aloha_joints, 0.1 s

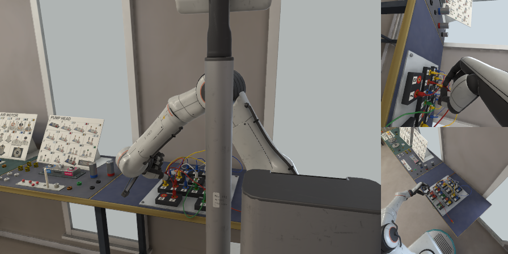R joints -74 26 108 117 -71 -95, 445 472 978, 63 -51 -58, 67 73 8, 0, tips 25 51 155, 26 78 157, 9 64 89, -15 61 80, -31 59 72. Torso joints 500. Base. Camera -566 71 1477, 93 26 -26, 27 -96 -2
[-1.291, 0.446, 1.880, 2.040, -1.244, -1.664, 0.00, 0.025, 0.051, 0.155, 0.026, 0.078, 0.157, 0.009, 0.064, 0.089, -0.015, 0.061, 0.080, -0.031, 0.059, 0.072, 0.500, 0.000, 0.000, 0.000]

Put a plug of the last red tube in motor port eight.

[-1.308, 0.608, 1.701, 2.197, -1.440, -1.715, 0.00, 0.028, 0.068, 0.146, 0.029, 0.063, 0.149, 0.009, 0.064, 0.088, -0.015, 0.061, 0.079, -0.030, 0.059, 0.072, 0.500, 0.000, 0.000, 0.000]
